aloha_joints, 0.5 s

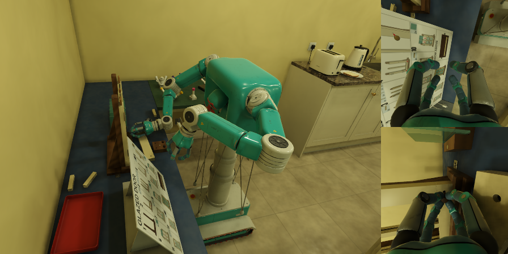R joints 50 32 -85 91 -31 -73 -25, 569 -140 813, 98 0 -19, -13 71 -70, 8, tips 0 -11 123, 12 0 122, 0 11 123, -10 0 123. L joints 53 81 -44 128 84 -77 111, 414 300 980, 28 -16 -95, -61 -79 -5, 30, tips 0 22 124, 22 0 123, 0 -22 123, -22 0 123. Torso joints 435. Base. Camera 596 988 1585, -27 -79 -55, -96 28 7
[0.932, 1.420, -0.769, 2.230, 1.467, -1.346, 1.944, 0.24, 0.000, 0.022, 0.124, 0.022, 0.000, 0.123, 0.000, -0.022, 0.123, -0.022, 0.000, 0.123, 0.866, 0.553, -1.483, 1.591, -0.542, -1.283, -0.444, 0.07, 0.000, -0.011, 0.123, 0.012, 0.000, 0.122, 0.000, 0.011, 0.123, -0.010, 0.000, 0.123, 0.435, 0.000, 0.000, 0.000]

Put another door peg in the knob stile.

[0.932, 1.420, -0.769, 2.229, 1.467, -1.346, 1.944, 0.24, 0.000, 0.022, 0.124, 0.021, 0.000, 0.124, 0.000, -0.022, 0.123, -0.022, 0.000, 0.123, 0.873, 0.549, -1.478, 1.569, -0.536, -1.265, -0.442, 0.00, 0.000, -0.002, 0.118, -0.001, 0.000, 0.115, 0.000, -0.002, 0.116, 0.002, -0.001, 0.116, 0.435, 0.000, 0.000, 0.000]
